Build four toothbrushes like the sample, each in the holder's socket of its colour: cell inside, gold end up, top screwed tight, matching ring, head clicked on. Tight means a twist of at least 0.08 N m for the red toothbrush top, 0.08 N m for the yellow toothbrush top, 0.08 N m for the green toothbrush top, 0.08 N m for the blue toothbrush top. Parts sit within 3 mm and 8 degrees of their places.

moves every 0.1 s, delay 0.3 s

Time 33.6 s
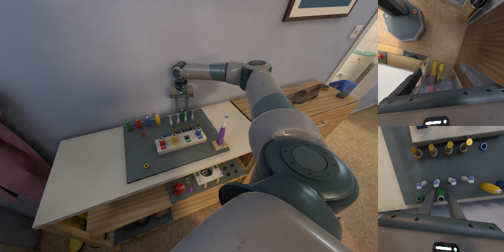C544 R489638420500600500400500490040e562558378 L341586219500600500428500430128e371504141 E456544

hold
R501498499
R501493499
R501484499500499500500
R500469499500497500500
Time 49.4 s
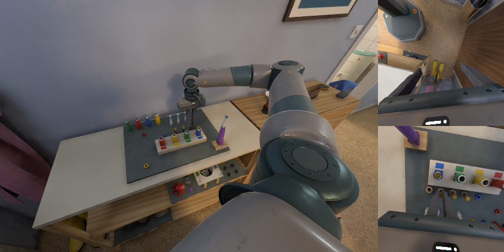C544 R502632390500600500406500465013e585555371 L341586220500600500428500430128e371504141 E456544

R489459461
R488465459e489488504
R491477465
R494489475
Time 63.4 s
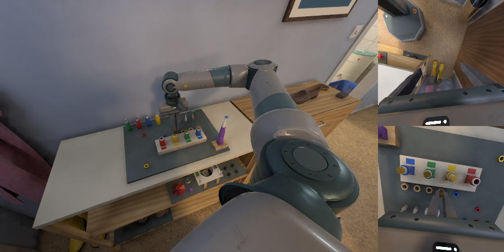C544 R481634382500600500406500465013e566557377 L341586220500600500428500430128e371504141 E456544

R477458465
R473462457e466483507 Le499499503
R471467455
R475476461
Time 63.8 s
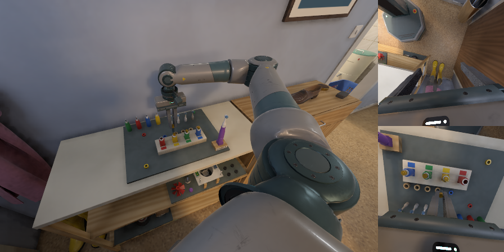C544 R477622376500600500406500465013e562553378 L341586220500600500428500430128e371504141 E456544

R482488471
R490497482
R496502492
R500503497
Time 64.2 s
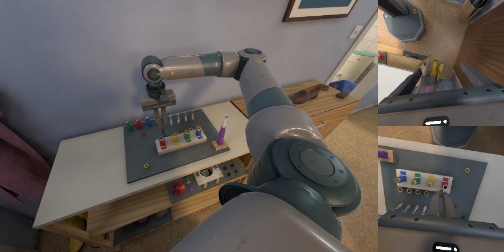C544 R468613363500600501406500465013e552548380 L342587220500600500428500430128e372504141 E456544

R501503499
R501503499
R501502500
R501501500
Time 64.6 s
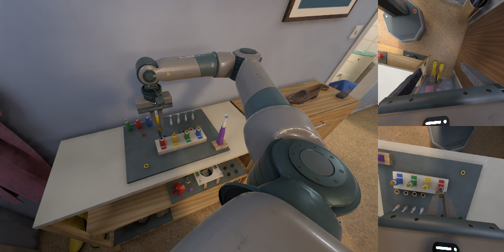C544 R467614361500600500406500465013e550549380 L342586220500600500428500430128e371504141 E456544

hold
hold
hold
hold
hold
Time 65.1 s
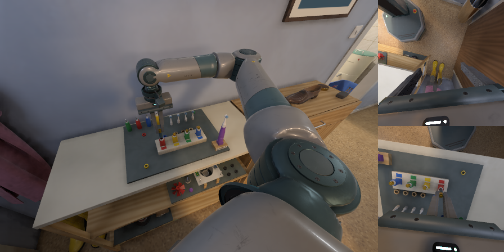C544 R467615361500600500406500465013e550549380 L342586220500600500428500430128e371504141 E456544

R502499500
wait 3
R502502499
R502504499
R503506499
R502505499
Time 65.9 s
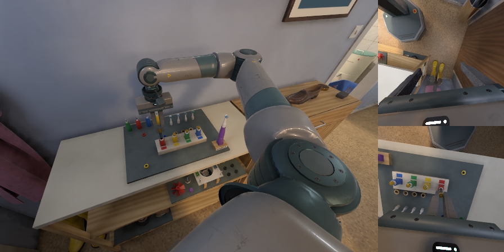C544 R467615361500600500406500465013e550550380 L342586220500600500428500430128e371504141 E456544

R501504499
R501504499
R501504499
R501504500
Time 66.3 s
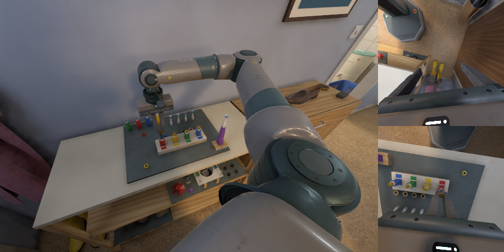C544 R468617361500600500406500465013e551551380 L342586220500600500428500430128e371504141 E456544

hold
hold
hold
R501505499
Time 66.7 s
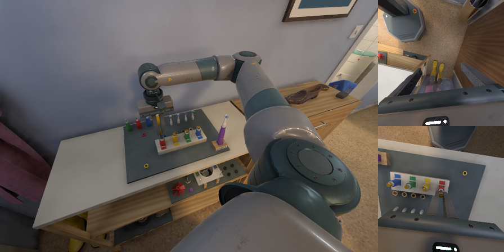C544 R468618361500600500406500465013e551551380 L342586220500600500428500430128e371504141 E456544

R501511499
R501517499
R501519500
R501518500
R501514499500500500515
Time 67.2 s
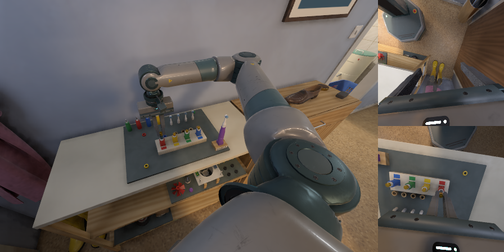C544 R468621361500600500406500465013e550553380 L342586220500600500428500430128e371504141 E456544

hold
hold
R501500500
R501499500
